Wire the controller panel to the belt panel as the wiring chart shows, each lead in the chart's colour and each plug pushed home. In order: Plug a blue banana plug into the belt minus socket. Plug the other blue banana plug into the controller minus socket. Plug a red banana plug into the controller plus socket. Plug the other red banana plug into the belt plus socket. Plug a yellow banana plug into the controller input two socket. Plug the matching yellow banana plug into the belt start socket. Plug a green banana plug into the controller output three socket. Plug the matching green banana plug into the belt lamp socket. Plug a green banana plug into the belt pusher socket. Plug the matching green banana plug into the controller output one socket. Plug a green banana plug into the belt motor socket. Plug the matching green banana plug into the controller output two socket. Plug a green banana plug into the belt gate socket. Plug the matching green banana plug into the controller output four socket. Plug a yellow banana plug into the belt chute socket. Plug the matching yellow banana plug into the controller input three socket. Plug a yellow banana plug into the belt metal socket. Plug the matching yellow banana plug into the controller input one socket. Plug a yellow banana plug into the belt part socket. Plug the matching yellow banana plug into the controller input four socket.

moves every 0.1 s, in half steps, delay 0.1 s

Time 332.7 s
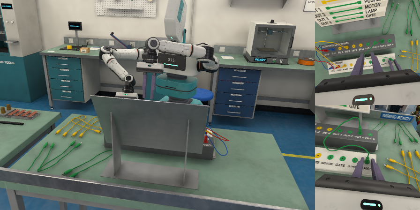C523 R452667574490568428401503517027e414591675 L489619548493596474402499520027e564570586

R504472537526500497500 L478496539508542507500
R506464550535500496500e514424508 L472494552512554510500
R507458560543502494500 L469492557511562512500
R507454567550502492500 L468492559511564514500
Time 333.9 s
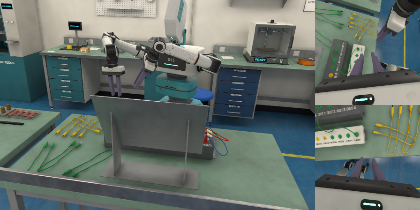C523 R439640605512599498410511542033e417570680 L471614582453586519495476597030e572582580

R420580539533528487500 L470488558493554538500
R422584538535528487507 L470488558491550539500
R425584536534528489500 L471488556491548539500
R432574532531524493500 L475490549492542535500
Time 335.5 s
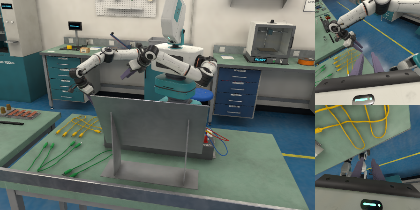C523 R401668628534590527438500579030e414593674 L448610606442564550566500575030e555598570

L499500502500502500500 B527499432
B528498429
B528498428
L499500502 B527498431
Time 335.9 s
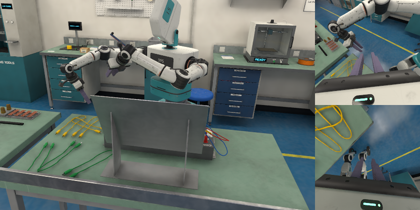C523 R385668646539590520454500589030e407593687 L427610616453564561579500561030e530598562

B525498436
B522499444
B518499455
B512500468
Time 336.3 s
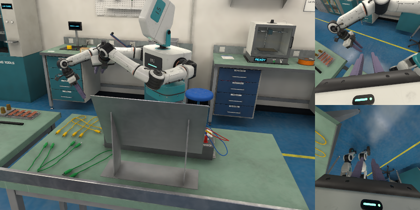C523 R372668669542590512473500596030e402593707 L407610632467564569590500544030e493598557

L501498498 B506500482
R502498499 L503498497 B503500496
R501498496 L503498497500498500500 B503500509
B506500521
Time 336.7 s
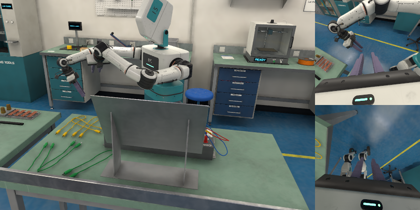C523 R371667672542590511475500597030e401593710 L405610634468564569591500541030e488598557

B510500531
R501502498 B513500540
L501500498 B516501549
R501500498 B519501558
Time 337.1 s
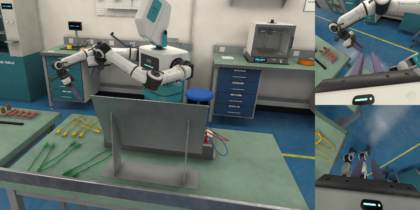C523 R368668654541590515465500594030e395594697 L406610619461565565586500551030e495598553

B521501565
R501500498 L501502498 B523501570
B524502574
R501500498 B525502577
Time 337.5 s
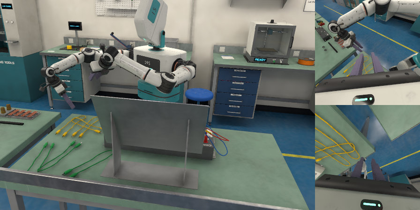C523 R367668618537590523447500585030e386594667 L411610591448564556574500568030e512598545

B525502579
B525502578
B524502576
B523502573
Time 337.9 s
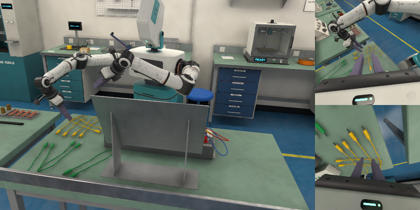C523 R376668576531590532428500570030e383594628 L425610560436564542556500583030e534598539

B522501568
B520501562
B517501554
B515501546
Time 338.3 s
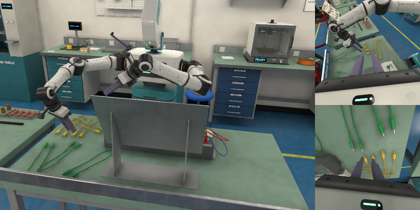C523 R393668540523590538415499552030e389594588 L444610536429564527536500593030e557598540

R499498502 L499498502 B512500536
R498500501 B508500526
L498500501 B504500515
R497500503 L497500503
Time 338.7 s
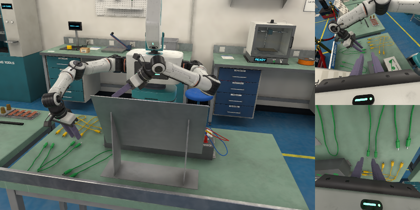C523 R401668528519590540411499545030e393594576 L452610528427564522528500596030e564598541

hold
hold
hold
hold
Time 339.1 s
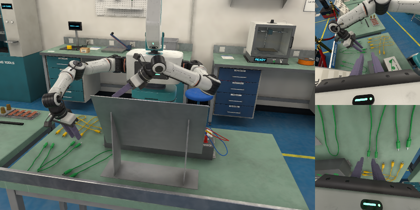C523 R401668528519590539411500545030e393594576 L452610528427564521528500596030e564598541

R498504501500498500500
R494510505500496500500
R494512505500494500500
R497510503
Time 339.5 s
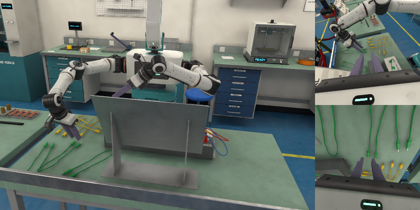C523 R400669529519590540410500543030e393594576 L452610528427564521528500596030e565598541

R498506501500498500500
R498502501
hold
hold
R500508500
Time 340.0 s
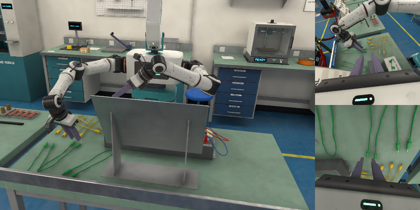C523 R400670529518590540409500542030e392595576 L452610528427564521528500596030e565598541

R500520500
R502532501 L498500499
R502538501
R501536498
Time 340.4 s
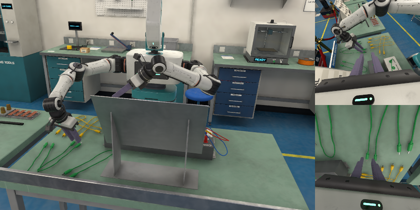C523 R400675529518590540409500542030e393598575 L452610528427564521528500596030e564598541

R500530500
R500520500
R500512500
hold
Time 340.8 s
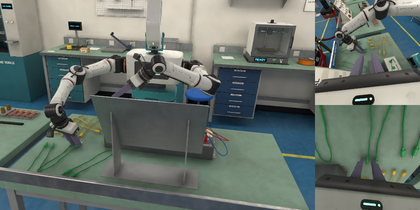C523 R400681529518590540409500542030e394601574 L452610528427564521528500596030e564598541

R500500500500500500470
hold
hold
hold
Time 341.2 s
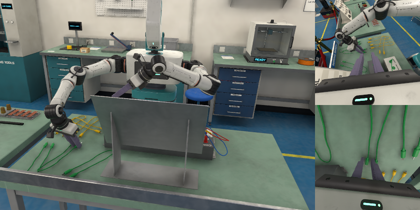C523 R400681529518590540409500542016e394601574 L452610528427564521528500596030e564598541

R500498500
R500488500
R500470500498500499500
R505444504494502500500
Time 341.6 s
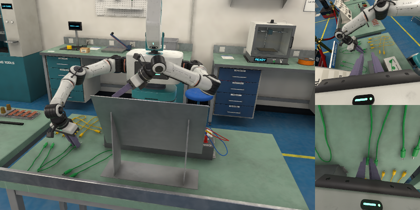C523 R400679529518590540409500542012e393599575 L452610528427564521528500596030e564598541

R512422508487504502500
R521410514479504502500
R529406521473506500500
R534402527468508501500e441434593
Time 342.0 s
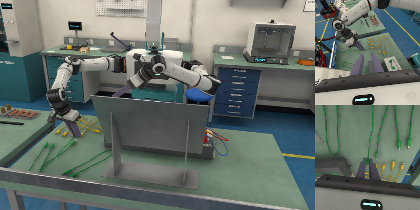C523 R403662531517595527410504544012e380584589 L452610528427564521528500596030e564598541

R538396528464508502500 L500500500500500500540
R542394529462508501500 L498500499500500500540
R543396531464508502500 L496500501500502500540
R544400534464510502500 L492500500500502500540
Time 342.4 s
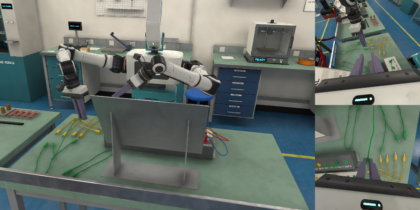C523 R412639537516599498413515547012e370575610 L452610528427564522528500596044e564598541

R548402537464510502500 L492498498500500500540
R551402540464508502500 L496498501500500500536
R551400540462508501500e493482558 L498500501
R544398534466506501500
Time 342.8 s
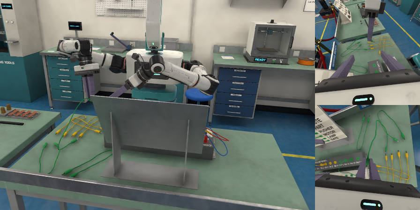C523 R422618546513594469416527547012e366572625 L450610528427564522529500596109e562598541

R537398530475504501500
R524398517485504502500
R510400507494502500500
R504406501498500499500e524456497
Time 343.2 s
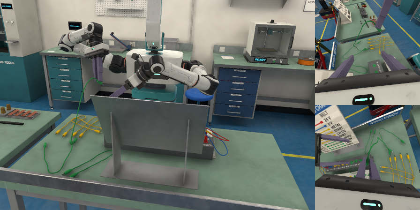C523 R428598551511587453417534545012e368567628 L450610528427564522529500596109e562598541

R502416501
R500434500
R501454498
R501466498
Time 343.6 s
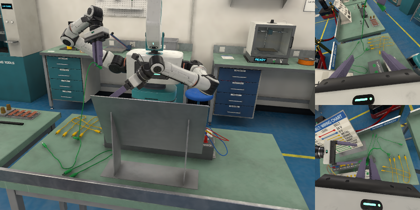C523 R429580551511587452417535544012e373559627 L450610528427564522529500596109e562598541

R500470500
R500470500
R500470500
R500468500
